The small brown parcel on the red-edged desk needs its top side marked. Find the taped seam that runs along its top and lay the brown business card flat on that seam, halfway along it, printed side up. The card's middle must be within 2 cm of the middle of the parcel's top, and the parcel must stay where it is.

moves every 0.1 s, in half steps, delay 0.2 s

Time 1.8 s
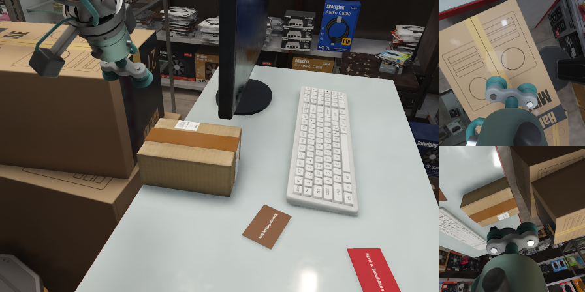C536 R465556369506588547404492527040e413455356 L385538469524594475426501433040e298468460

hold
R506502497497498494500
R515508495493494485500
R527514491489490475500
R535518490486488470500
R538518487484488466500
R538520487484486466500
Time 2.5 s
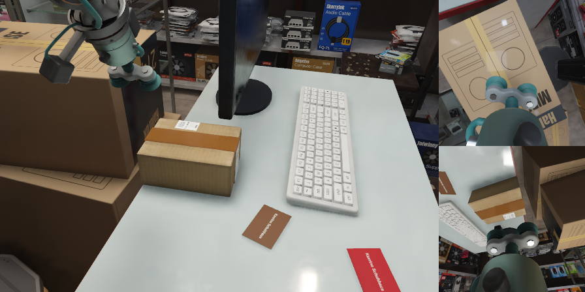C536 R469558368515589543403505522040e414456359 L385538469524594475426501433040e298468460

R538520485480486467500
R538520487478486467500
R540520487476486470500
R542522486477484472500e516532544
R544524486475484474500e520536543
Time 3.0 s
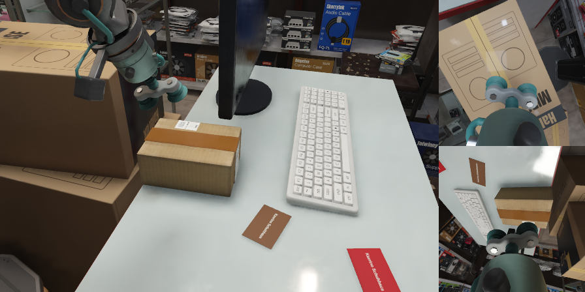C536 R480563365536588531407536506040e416461368 L385538469524594475426501433040e298468460

R546526484473484476500e520538543
R546526484470482479500e523540539
R548528483469480483500e525544536
R552530483469478487500e530548531
R553534480468476494500
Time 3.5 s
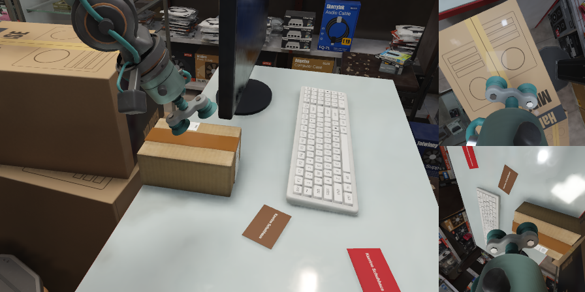C536 R492570361550585517417553481040e421470379 L385538469524594475426501433040e298468460

R553536480470476501500
R551538481471476507500
R550538483474474513500
R546538484477474518500
R542538484482474524500
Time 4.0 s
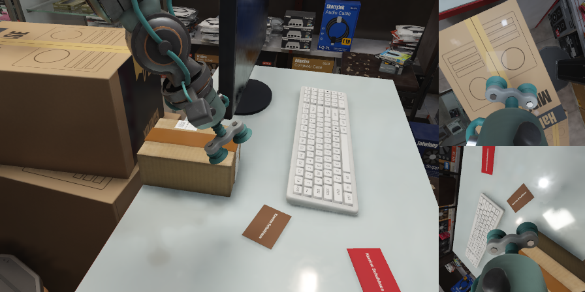C536 R506579356548588505425544450040e430483384 L385538469524594475426501433040e298468460

R540540485485474527500
R536542487489474528500
R531542490491476530500
R525542491493476530500
R521542492495476531500
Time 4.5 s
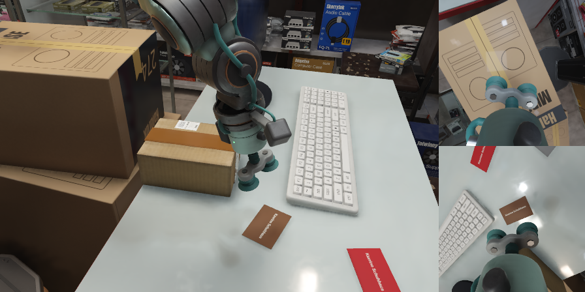C536 R516590353526597500433518428040e443496376 L385538469524594475426501433040e298468460

R515540493499478529500
R509536494500482522500
R504522497501488514500
R500508500
hold
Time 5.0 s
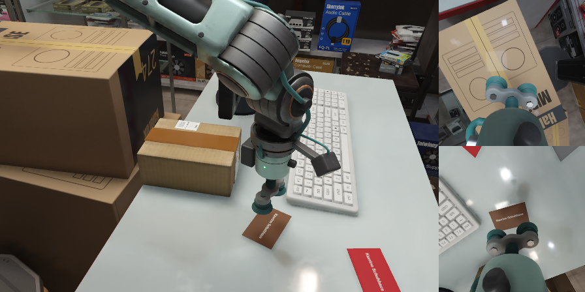C536 R521600351501600500446501416040e454511360 L385538469524594475426501433040e298468460

R498498502500500500500
hold
hold
R500508500
R503518504500500500460
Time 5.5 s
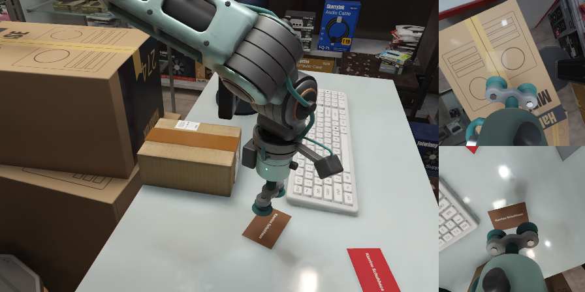C536 R521601352500600500447500415040e455513358 L385538469524594475426501433040e298468460

R503538506
R505558505
R503562504
R502552500
R500536500
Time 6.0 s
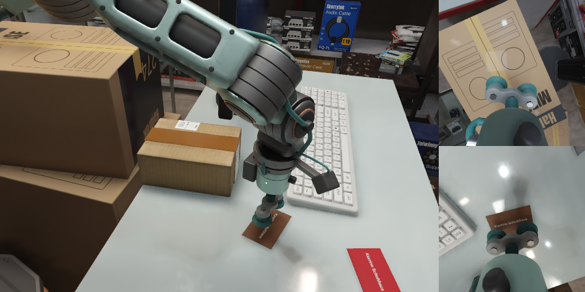C536 R521610353499600500447499415000e456519357 L385538469524594475426501433040e298468460

R500524500
R500512500
hold
R500494500
R498486500
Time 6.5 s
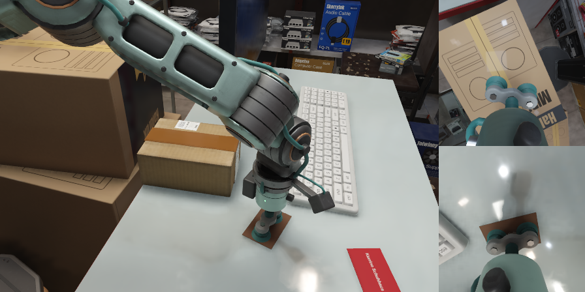C536 R522618353500600500447500415000e457526356 L385538469524594475426501433040e298468460

R498466502e499478514
R496444503
R492426510
R485414517
R480416522
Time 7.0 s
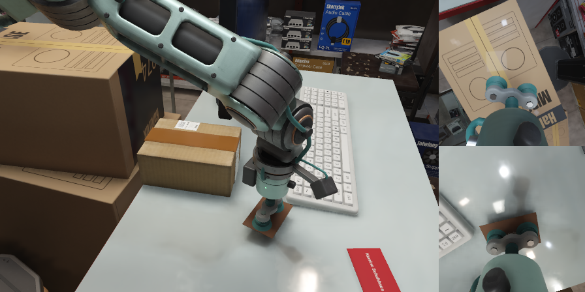C536 R521609353500600500447500415000e456521358 L385538469524594475426501433040e298468460

R472430527
R474452527
R480472522
R488488512
hold
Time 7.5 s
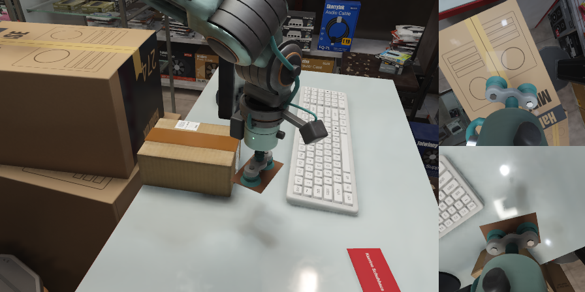C536 R515592359500600500447500415000e450505366 L385538469524594475426501433040e298468460

hold
R500500502
R493498507
R483496517
R468494534
R454494551e466482559
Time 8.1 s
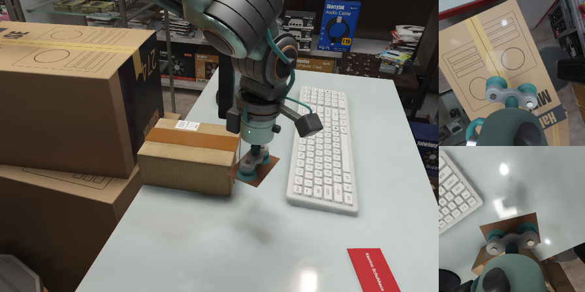C536 R514591361500600500447500415000e449503368 L385538469524594475426501433040e298468460

R440496564e456480571
R432498571e448478574
R428500574e446478571
R432506571e447484564
R442516561e459496552
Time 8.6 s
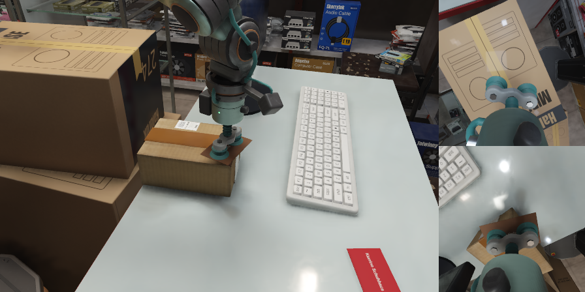C536 R501590374500600500447500415000e439497383 L385538469524594475426501433040e298468460

R454524549
R471528532 L500500500
R485526517
R491522508
R496518503502502500530
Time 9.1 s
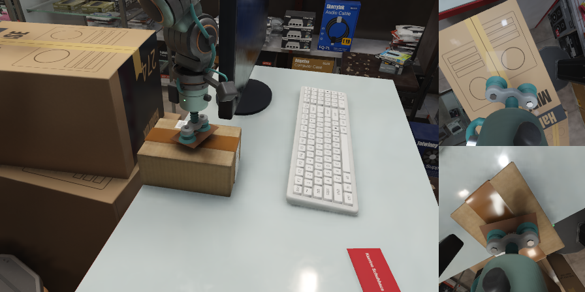C536 R488594388500600499447499415000e429496396 L385538469524594475426501433040e298468460

R498512500
R500506500500500500500
hold
hold
hold
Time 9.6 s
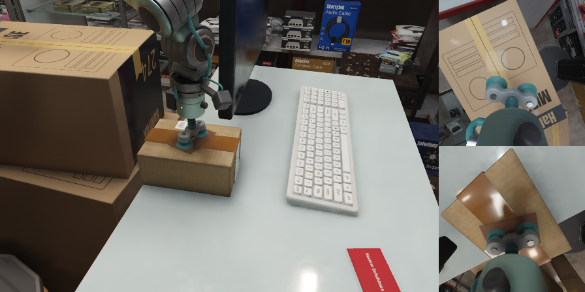C536 R486598389500600500446500416040e430499397 L385538469524594475426501433040e298468460

hold
hold
R500488500502500498500
R500474500503500493500
R498456498507500482500
R496442499511500472500
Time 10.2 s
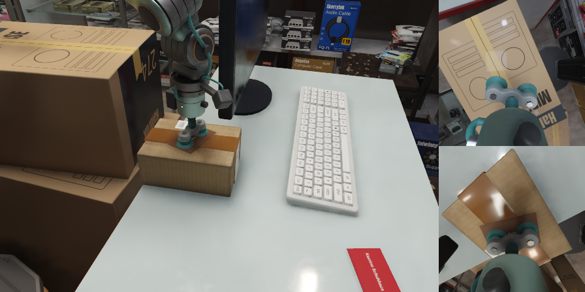C536 R487597389501600501446501416040e429498397 L385538469524594475426501433040e298468460

R494436499514500465500e441454523
R492438499516500463500
R491440497516500463500
R489440496514500463500
R485440495514500465500
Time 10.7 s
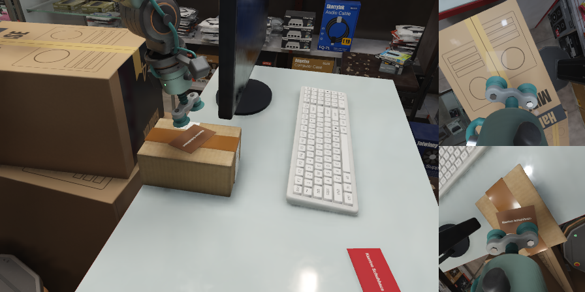C536 R485582389528595512450525417040e417487401 L385538469524594475426501433040e298468460

R482444493514500465500
R482456493513500471500
R487468494509500480500
R495484497504500489500
Re493504507
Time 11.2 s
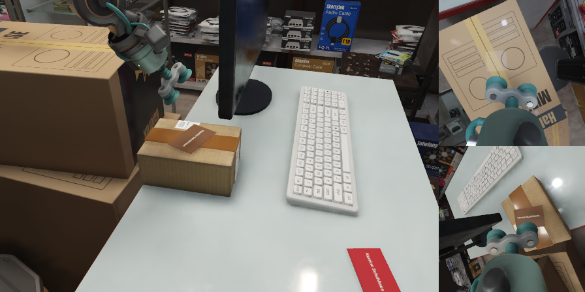C536 R481568387554581523461548422040e404477402 L385538469524594475426501433040e298468460

R500500500
hold
hold
hold
hold
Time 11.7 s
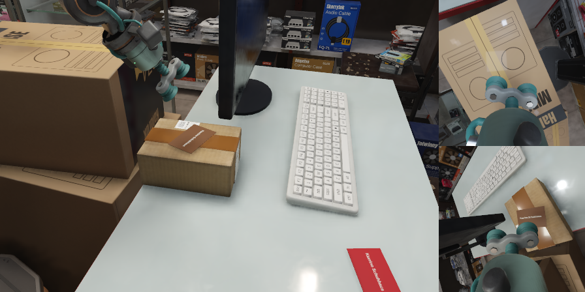C536 R481567387557579524463550422040e402477403 L385538469524594475426501433040e298468460

hold
hold
hold
hold
hold
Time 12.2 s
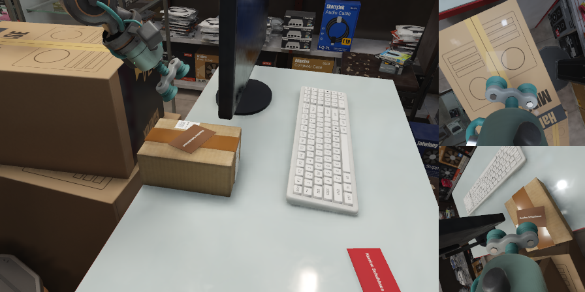C536 R481567387557579524463550422040e402477403 L385538469524594475426501433040e298468460

done
